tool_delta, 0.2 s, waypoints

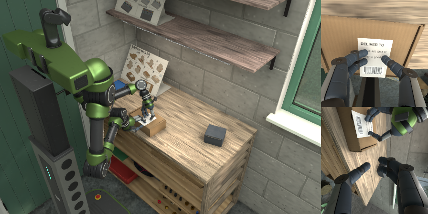R -115 1241 1387, 64 48 60, 35 -88 33, 18, tips 0 -18 145, 12 17 147, -12 16 147. L -82 1323 1551, 0 100 0, 67 0 -74, 31, tips 0 25 146, 12 -23 147, -12 -23 147. Camera 2274, 0 62 78, 100 0 0

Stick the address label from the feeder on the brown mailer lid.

R499500501500499500500t500500500i500500500m500500500 L500499506500500500499t500500500i500501500m500500500
